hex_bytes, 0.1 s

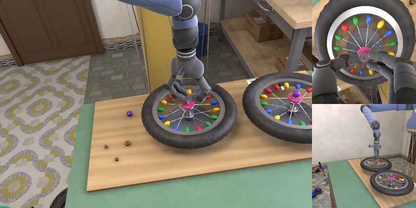R 43 654 740, 0 100 0, -89 0 45, 19, tips 0 -23 159, 15 19 160, -15 18 160. Camera 789, -8 67 74, 99 11 0

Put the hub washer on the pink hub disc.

80480D815800800800F96800800800800800800800800800
